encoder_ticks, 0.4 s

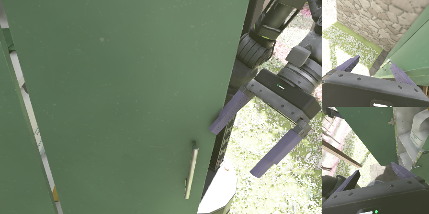R joints -20 -38 -26 139 8 55 126, 343 -167 1147, 37 63 -68, 72 -66 -22, 110. L joints 1 13 -28 81 24 55 115, 613 411 1175, 59 -24 -77, -39 -92 -1, 109. Torso joints 595. Camera 974 519 1502, -63 -51 -58, -66 75 6
1819,1615,1754,3631,2144,2671,3487,110,2062,2199,1728,2965,2325,2677,3358,109,595

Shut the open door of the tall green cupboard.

1819,1615,1754,3631,2144,2671,3487,110,1998,2075,1754,3132,2250,2625,3362,110,595
